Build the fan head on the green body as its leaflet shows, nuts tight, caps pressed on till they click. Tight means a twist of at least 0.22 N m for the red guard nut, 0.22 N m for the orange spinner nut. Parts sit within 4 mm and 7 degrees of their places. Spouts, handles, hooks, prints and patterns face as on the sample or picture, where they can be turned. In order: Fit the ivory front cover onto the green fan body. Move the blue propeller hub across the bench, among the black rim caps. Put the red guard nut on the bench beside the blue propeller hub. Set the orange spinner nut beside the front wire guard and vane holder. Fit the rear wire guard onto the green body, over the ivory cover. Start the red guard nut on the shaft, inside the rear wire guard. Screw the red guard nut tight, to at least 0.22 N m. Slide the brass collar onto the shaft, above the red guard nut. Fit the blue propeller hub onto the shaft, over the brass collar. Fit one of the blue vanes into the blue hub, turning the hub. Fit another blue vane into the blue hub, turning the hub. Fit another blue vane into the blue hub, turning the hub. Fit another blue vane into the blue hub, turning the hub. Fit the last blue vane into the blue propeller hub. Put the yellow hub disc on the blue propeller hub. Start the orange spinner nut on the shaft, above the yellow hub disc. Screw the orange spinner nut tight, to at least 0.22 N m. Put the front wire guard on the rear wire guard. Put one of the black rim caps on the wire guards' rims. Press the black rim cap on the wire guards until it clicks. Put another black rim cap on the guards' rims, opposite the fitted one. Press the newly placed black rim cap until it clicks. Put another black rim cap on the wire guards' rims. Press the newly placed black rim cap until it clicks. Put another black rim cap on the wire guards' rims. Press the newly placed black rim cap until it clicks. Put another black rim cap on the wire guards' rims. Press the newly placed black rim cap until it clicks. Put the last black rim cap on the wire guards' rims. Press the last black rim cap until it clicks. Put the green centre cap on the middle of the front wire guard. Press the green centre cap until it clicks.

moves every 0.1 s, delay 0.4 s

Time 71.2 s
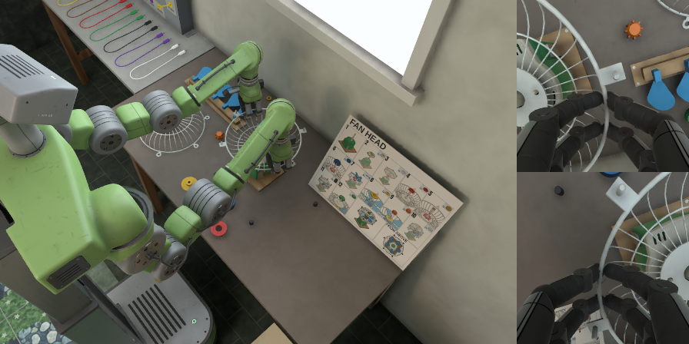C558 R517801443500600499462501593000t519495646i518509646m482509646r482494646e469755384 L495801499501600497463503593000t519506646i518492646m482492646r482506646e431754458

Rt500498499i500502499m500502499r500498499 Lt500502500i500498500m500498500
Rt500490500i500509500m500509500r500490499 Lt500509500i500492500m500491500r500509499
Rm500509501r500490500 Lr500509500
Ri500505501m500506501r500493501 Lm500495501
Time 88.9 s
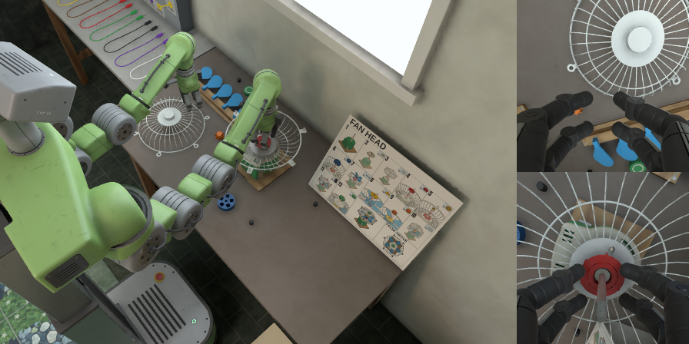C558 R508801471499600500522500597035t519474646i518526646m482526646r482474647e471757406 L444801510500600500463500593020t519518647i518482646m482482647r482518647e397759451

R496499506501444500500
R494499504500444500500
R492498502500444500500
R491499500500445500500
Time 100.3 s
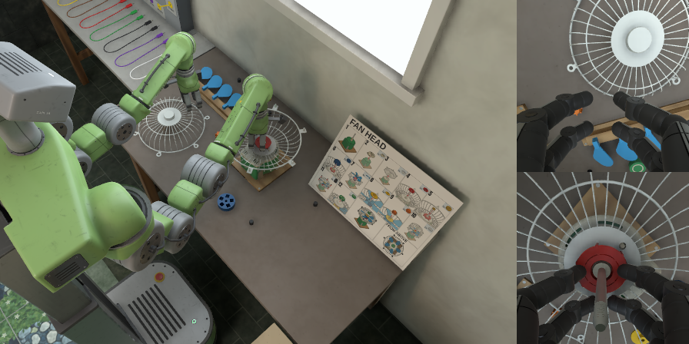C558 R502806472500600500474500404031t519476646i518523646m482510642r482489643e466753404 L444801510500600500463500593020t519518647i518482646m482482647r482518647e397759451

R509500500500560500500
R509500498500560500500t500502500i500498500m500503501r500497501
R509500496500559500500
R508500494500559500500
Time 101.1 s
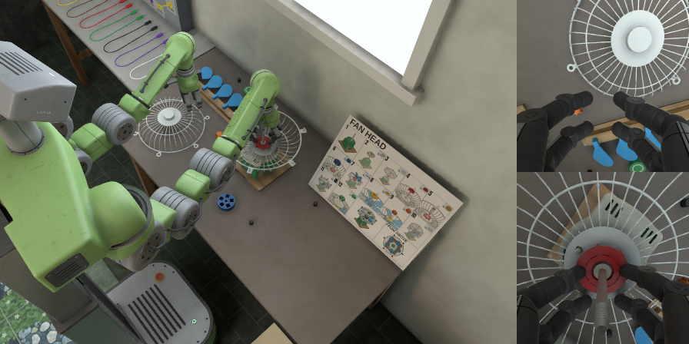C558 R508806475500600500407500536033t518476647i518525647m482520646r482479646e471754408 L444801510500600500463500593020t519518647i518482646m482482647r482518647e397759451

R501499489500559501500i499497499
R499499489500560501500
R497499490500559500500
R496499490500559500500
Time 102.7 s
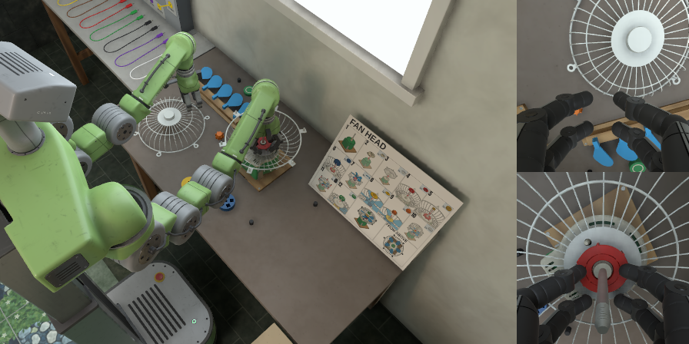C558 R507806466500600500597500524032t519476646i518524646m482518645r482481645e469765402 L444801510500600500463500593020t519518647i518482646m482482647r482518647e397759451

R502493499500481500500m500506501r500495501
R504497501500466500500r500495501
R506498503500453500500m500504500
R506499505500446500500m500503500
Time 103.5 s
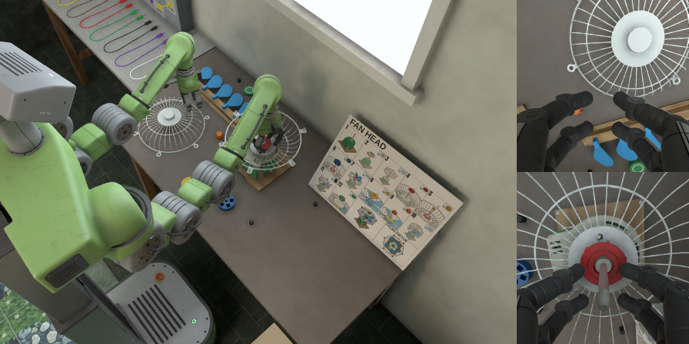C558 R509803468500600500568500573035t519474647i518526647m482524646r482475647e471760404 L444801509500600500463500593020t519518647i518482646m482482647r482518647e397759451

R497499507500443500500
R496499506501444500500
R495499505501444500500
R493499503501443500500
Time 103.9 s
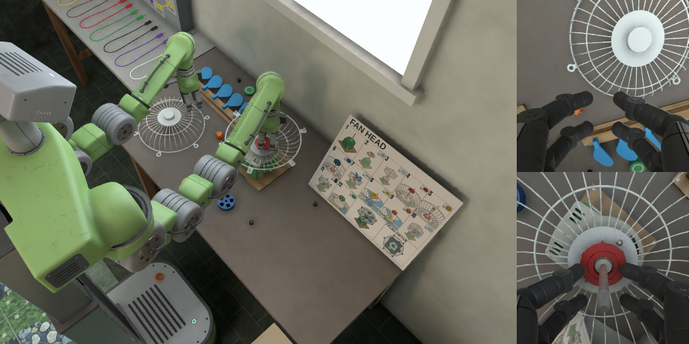C558 R511803471500600500495500600035t519474647i518526647m482526646r482474647e472755406 L444801509500600500463500593020t519518647i518482646m482482647r482518647e397759451

R492499503500443499500
R491499501500443499500
R491498500500444500500
R491499497500444500500
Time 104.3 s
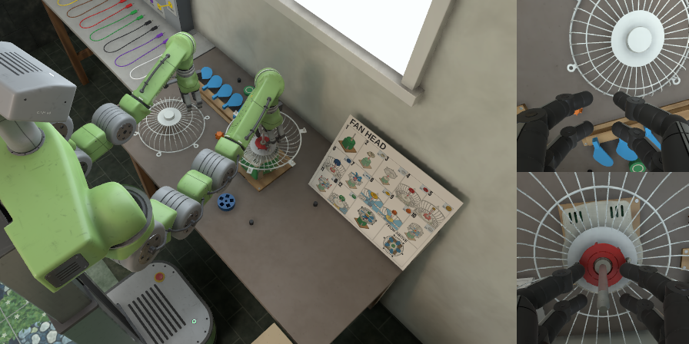C558 R509803474499600500425500566035t519474647i518526647m482526646r482474647e471752407 L444801510500600500463500593020t519518647i518482646m482482647r482518647e397759451

R492499496501443500500
R492500494500443500500
R493499493500443500500
R494499492500443500500
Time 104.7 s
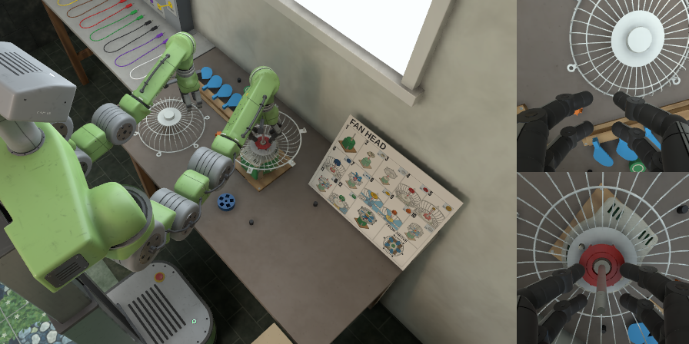C558 R506802475500600500400500491035t519474647i518526647m482526646r482474647e469751407 L444801509500600500463500593020t519518647i518482646m482482647r482518647e397759451

R495499491500443500500
R497499490500444500500
R498499489500444500500
R500499489500443500500
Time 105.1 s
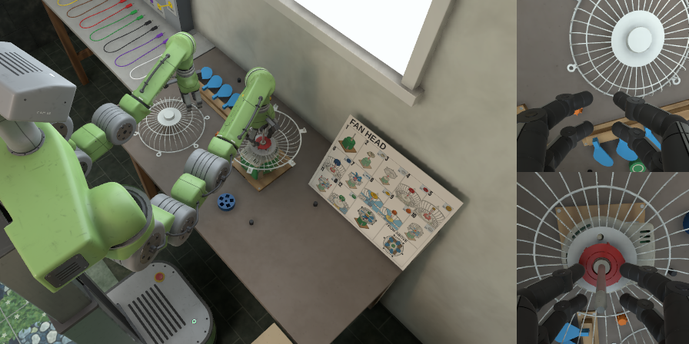C558 R503803473500600500438500422035t519474647i518526647m482526646r482474647e467751405 L444801509500600500463500593020t519518647i518482646m482482647r482518647e397759451

R502499490500443500500
R504500491500443500500
R505500492500447500500
R504503494500464500500
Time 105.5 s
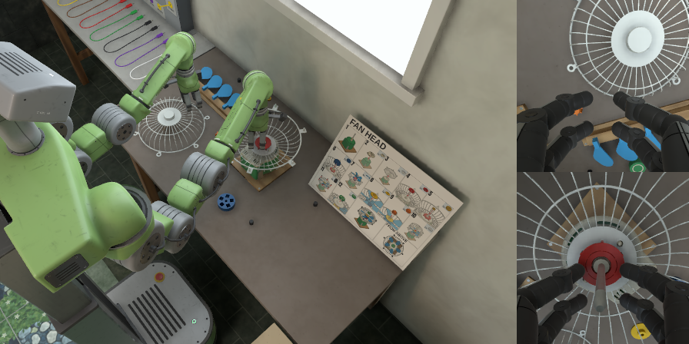C558 R501803470500600500513500401035t519474647i518526647m482526646r482474647e466750402 L444801509500600500463500593020t519518647i518482646m482482647r482518647e397759451

R502505497501483500500
R500508498500497500500
R499508499500503500500
hold
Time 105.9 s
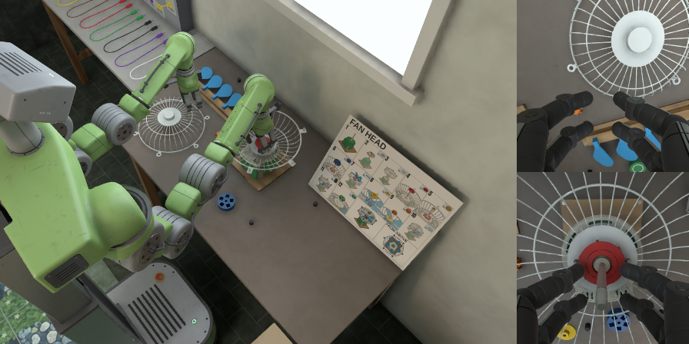C558 R503803467500600500578500437035t519474647i518526647m482526646r482474647e466748399 L444801509500600500463500593020t519518647i518482646m482482647r482518647e397759451

hold
hold
hold
R498500499500512500500t500501500i500498500r500502500
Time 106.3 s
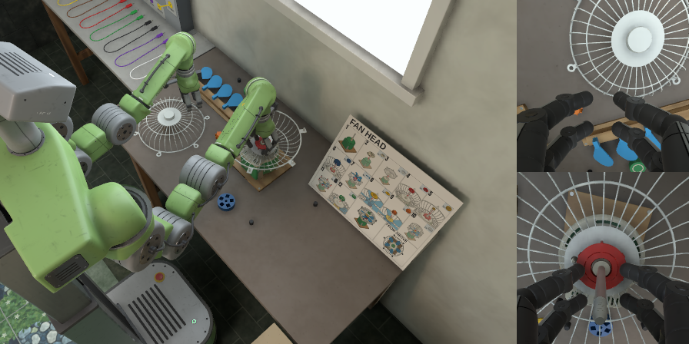C558 R503806467500600500581500441035t519474647i518526647m482526646r482474647e466750399 L444801509500600500463500593020t519518647i518482646m482482647r482518647e397759451

R497500501500525500500t500506499i500492498m500493499r500508498
R496500504500540500500t500510497i500486496m500487497r500515496
R496499506500552500500t500512496i500484494m500484495r500516494
R497499507500558500500t500509497i500486496m500491497r500508497
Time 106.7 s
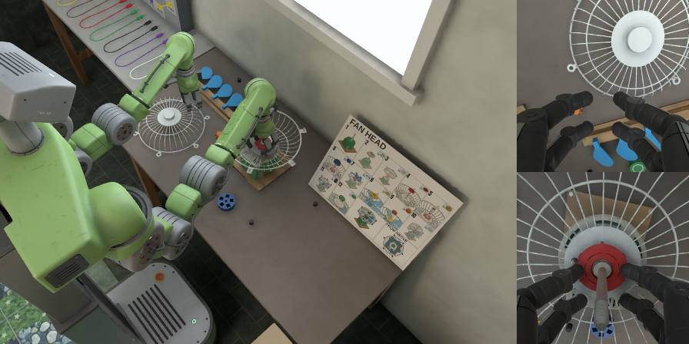C558 R503806467500600500577500437035t519474647i518525647m482526646r482475647e466750399 L444801509500600500463500593020t519518647i518482646m482482647r482518647e397759451

R499499507500559500500t500508498i500489497m500499500r500501500
R501498507500559500500t500506499i500492499m500505503r500495503
R503498507500559500500t500505499i500494499m500507503r500494503
R504499506500560500500t500504499i500495499m500506502r500494502
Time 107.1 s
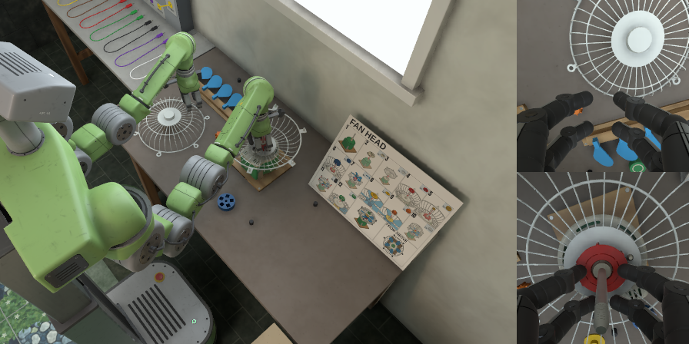C558 R502806470500600500521500402030t519476646i518523646m482511642r482490642e466752402 L444801509500600500463500593020t519518647i518482646m482482647r482518647e397759451

R506499504500560499500t500503499i500496499m500505501r500495501
R507499503500559499500m500504501r500496501
R508499502500559500500i500497500r500497501
R509499499501559500500t500503500m500502501r500497501
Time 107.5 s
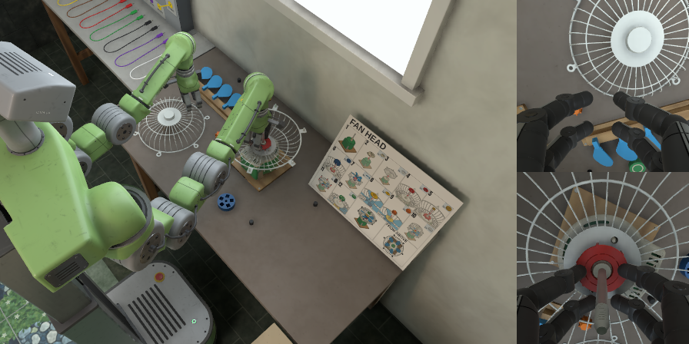C558 R502806474499600500442499419032t518476647i518523647m482517645r482485645e467753405 L444801510500600500463500593020t519518647i518482646m482482647r482518647e397759451

R509498497501559500500i500498499m500502500
R509499496500559500500t500502500
R508499494500558500500i499497499
R506499494500548500500i499497499m500501500r500499500
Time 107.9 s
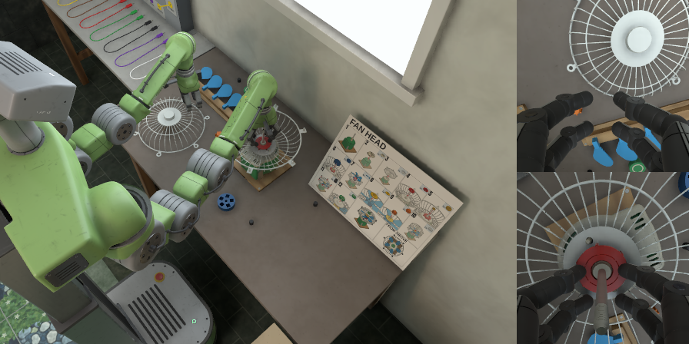C558 R506806475500600500401500489032t518476647i518524647m482521646r482480646e469753407 L444801510500600500463500593020t519518647i518482646m482482647r482518647e397759451

R504499494500537500500
R503499494500532500500r500499500
R502500494500530500500
R500499499500496500500
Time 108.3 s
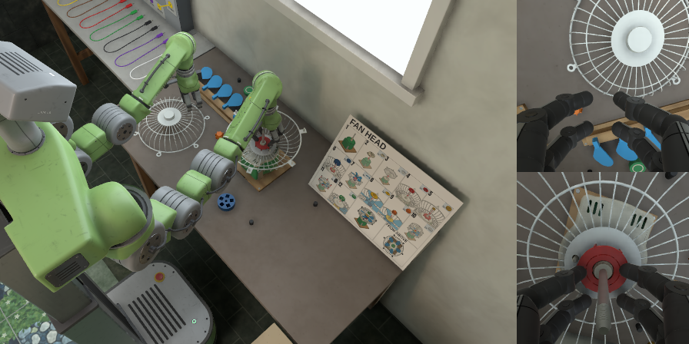C558 R509806474500600500421500561033t516476647i518525647m482523646r482479646e471754407 L444801509500600500463500593020t519518647i518482646m482482647r482518647e397759451

hold
Rr500501500
hold
hold
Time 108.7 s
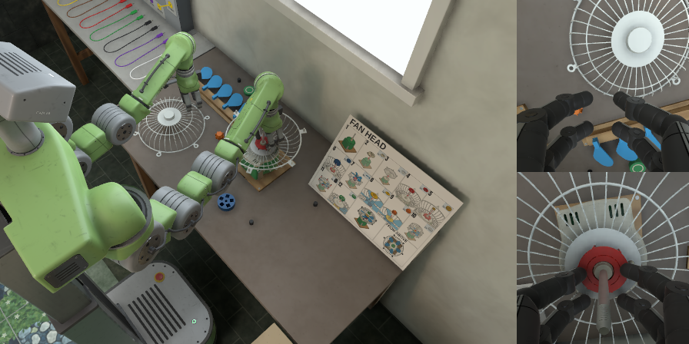C558 R510806473500600500438500579033t516476647i518526647m482523646r482478646e471755407 L444801509500600500463500593020t519518647i518482646m482482647r482518647e397759451

R500499497500513500500
R501500495500524500500
R501499494501529500500
R502500494501529500500r500499500
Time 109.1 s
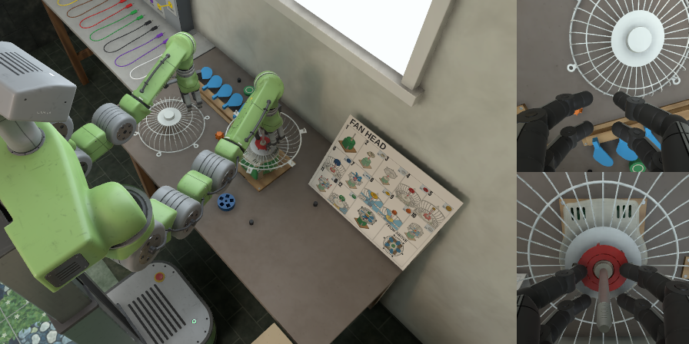C558 R510806474500600500433500574033t518477647i518525647m482523646r482479646e471754407 L444801509500600500463500593020t519518647i518482646m482482647r482518647e397759451

R501501495500524500500
R501501496500517500500
R501501497500513500500
R500501497500512500500
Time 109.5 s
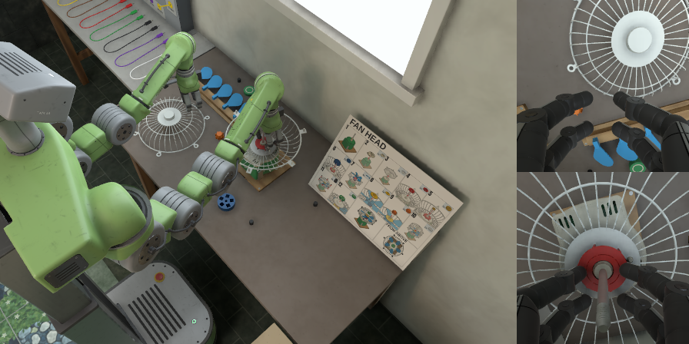C558 R510806473500600500462500592033t516476647i518525647m482523646r482479646e471756406 L444801509500600500463500593020t519518647i518482646m482482647r482518647e397759451

R500500496500512500500
R500500496501512500500
R501501497501512500500
R500500499500497500500
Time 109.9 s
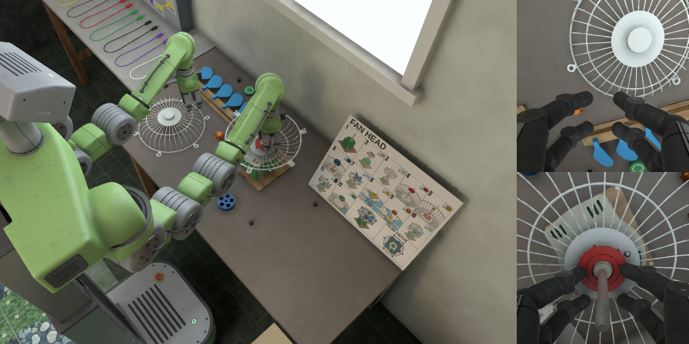C558 R510806472500600500479500598033t516475647i518525647m482523646r482478646e472756406 L444801509500600500463500593020t519518647i518482646m482482647r482518647e397759451

hold
hold
Ri500498500
hold
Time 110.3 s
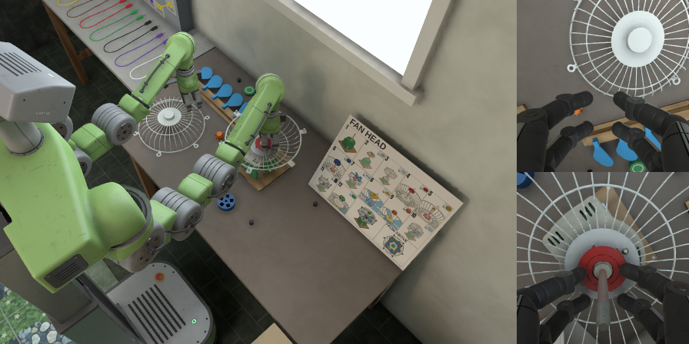C558 R510805471500600500486500599033t516476647i518525647m482523646r482478646e472756406 L444801509500600500463500593020t519518647i518482646m482482647r482518647e397759451

R499501497500505500500
R500502496500516499500
R500503495500526499500
R501503494500531499500
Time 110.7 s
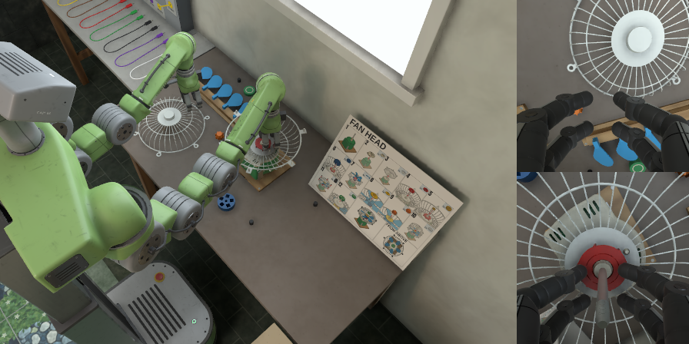C558 R510805472500600500483500598031t517476647i518524646m482523646r482478646e472756406 L444801509500600500463500593020t519518647i518482646m482482647r482518647e397759451

R501500499500494500500
hold
R501500500
Rm500499500
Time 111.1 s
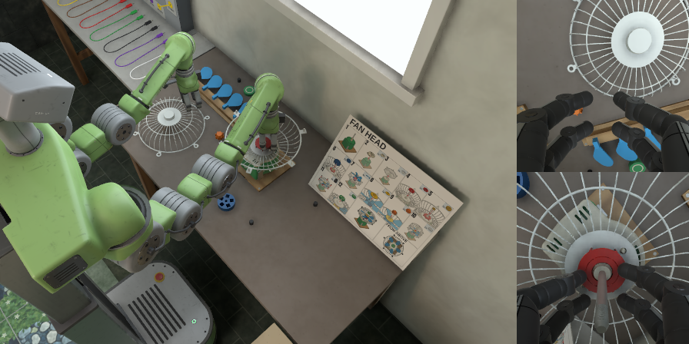C558 R509805471500600500506500600032t509476647i518523647m482523646r482478646e471757406 L443801509500600500463500593020t519518647i518482646m482482647r482518647e397759451

hold
R499499498500500500500
hold
hold
